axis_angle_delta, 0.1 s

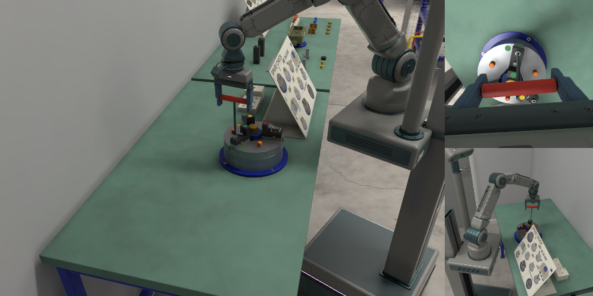R 376 475 1086, 0 -2 -100, 98 20 0, 95. Base. Camera -357 1366 1679, 56 -62 -55, -76 -65 -4

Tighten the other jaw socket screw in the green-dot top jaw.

position: 0.1 0.2 0.1; rotation: 0.00 0.00 1.00 27.5; gripper: 8.5
base: 0.0 0.0 0.0
